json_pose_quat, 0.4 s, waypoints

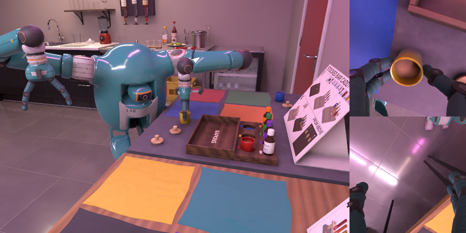R 328 -380 192, 0 0 -100, 0 100 0, 126, tips 0 -75 146, 12 74 147, -12 74 147. L 296 179 44, -14 5 -99, 89 -42 -15, 43, tips 0 31 145, 12 -30 146, -12 -29 147. Base. Camera 1298 -259 485, -86 33 -38, 37 93 -2
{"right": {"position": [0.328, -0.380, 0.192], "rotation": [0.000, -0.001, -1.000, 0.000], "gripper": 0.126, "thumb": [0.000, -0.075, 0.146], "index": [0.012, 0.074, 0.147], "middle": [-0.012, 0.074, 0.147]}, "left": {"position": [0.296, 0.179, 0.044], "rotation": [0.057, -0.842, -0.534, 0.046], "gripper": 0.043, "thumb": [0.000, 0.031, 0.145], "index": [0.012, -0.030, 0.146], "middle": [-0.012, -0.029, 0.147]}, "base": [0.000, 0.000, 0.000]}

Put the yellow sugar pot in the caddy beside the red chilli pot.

{"left": {"position": [0.296, 0.179, 0.047], "gripper": 0.028, "thumb": [0.000, 0.017, 0.141], "index": [0.012, -0.020, 0.144], "middle": [-0.012, -0.020, 0.144]}}
